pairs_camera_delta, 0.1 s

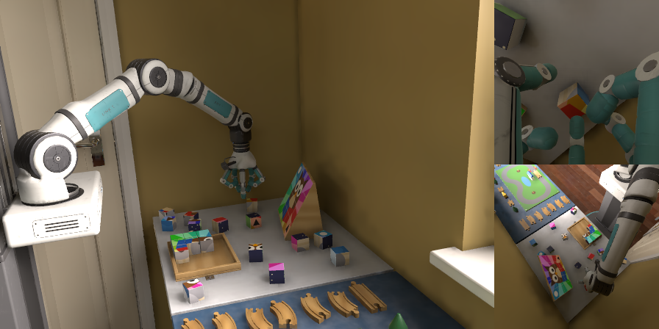R -13 94 1679, 5 96 28, 0 -28 96, 50, tips 0 -47 147, 26 -8 108, 16 21 147, -15 22 146, -25 -8 108. Base. Camera 631, -6 -96 -27

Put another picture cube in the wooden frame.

position x=+20 y=-5 z=+34 rotation rx=-0.2 ry=+0.9 rz=-0.5 grip=-1 thumb thumb_x=+0 thumb_y=+0 thumb_z=+0 index index_x=+0 index_y=+0 index_z=+0 middle middle_x=-1 middle_y=+1 middle_z=+0 ring ring_x=+1 ring_y=+1 ring_z=+0 little little_x=+0 little_y=+0 little_z=+0 | base forward=+0 left=+0 turn_left=+0.0
